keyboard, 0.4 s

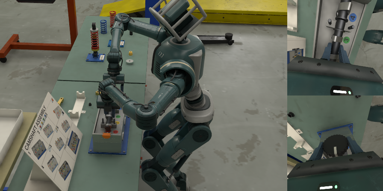R -137 1103 1671, -1 96 -27, 100 0 -5, 73. L -145 1102 1499, 2 97 26, 100 -1 -4, 24. Base. Camera 1229, 1 55 84, 100 -2 0

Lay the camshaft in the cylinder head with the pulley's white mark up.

R> f11 x10 L> d1 f12 x24
